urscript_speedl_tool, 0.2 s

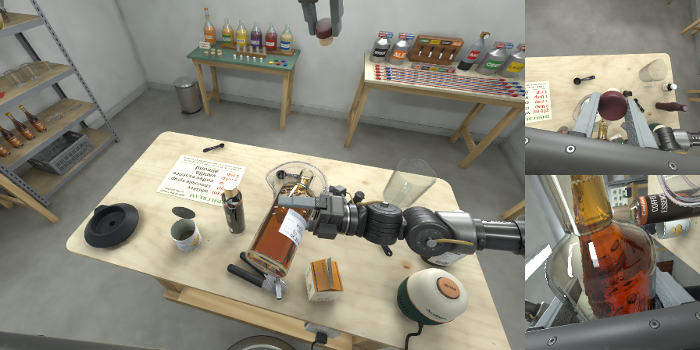R 46 438 274, -99 3 14, 4 100 8, 87. L 113 132 475, 35 87 34, 83 -12 -54, 34. Base. Head 5 49. Camera 694, 0 75 66, 100 0 0

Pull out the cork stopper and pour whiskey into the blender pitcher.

speedl(in_tool([0.002, -0.017, -0.003, 0.06, 0.00, 0.15]), a=5) # right
rq_move(72) # right
speedl(in_tool([0.000, 0.000, 0.000, 0.00, 0.00, 0.00]), a=5) # left
rq_move(193) # left
set_base([0.000, 0.000, 0.00])
set_head([0.00, 0.00])
